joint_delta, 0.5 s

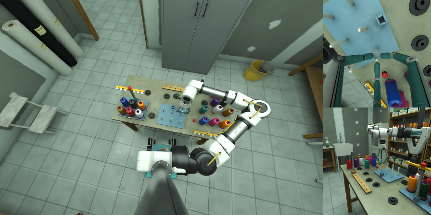R joints 105 53 -107 119 -86 82 -48, 401 -169 115, -3 -2 -100, 39 -92 1, 19, tips 0 -16 199, 13 8 199, -14 8 199. Torso joints 333. Base. Camera 75 -6 1032, 36 2 -93, 3 -100 0

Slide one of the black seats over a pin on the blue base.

R514377522400545505517524t500488500i511507500m489506500 T498 B500500500
